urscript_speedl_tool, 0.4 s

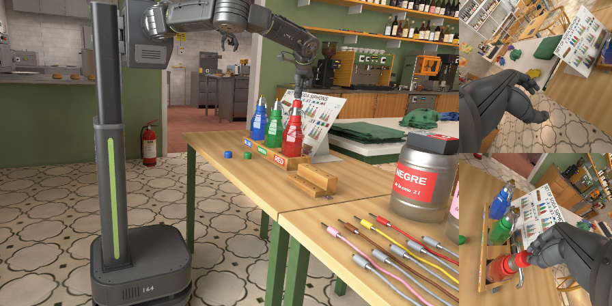R 261 95 1160, 0 100 0, 29 0 96, 3, tips 12 29 105, 20 44 106, 5 45 106, -9 34 55, -18 33 50. L -6 -82 1775, 0 100 -1, -100 0 5, 44, tips 13 -11 104, 20 -68 106, 6 -67 105, -9 -34 56, -18 -33 50. Base. Camera 1123, 1 28 96, 100 -5 0

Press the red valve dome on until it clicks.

speedl(in_tool([-0.001, 0.000, 0.010, 0.00, 0.00, 0.00]), a=5) # right
rq_move(255) # right
set_thumb([0.000, 0.012, 0.000]) # right
set_index([0.000, 0.000, 0.000]) # right
set_middle([0.000, -0.002, -0.001]) # right
set_ring([0.000, 0.000, 0.000]) # right
set_little([0.000, 0.000, 0.000]) # right
speedl(in_tool([0.000, 0.000, 0.000, 0.00, 0.00, 0.00]), a=5) # left
rq_move(115) # left
set_thumb([0.000, 0.000, 0.000]) # left
set_index([0.000, 0.000, 0.000]) # left
set_middle([0.000, 0.000, 0.000]) # left
set_ring([0.000, 0.000, 0.000]) # left
set_little([0.000, 0.000, 0.000]) # left
set_base([0.000, 0.000, 0.000])
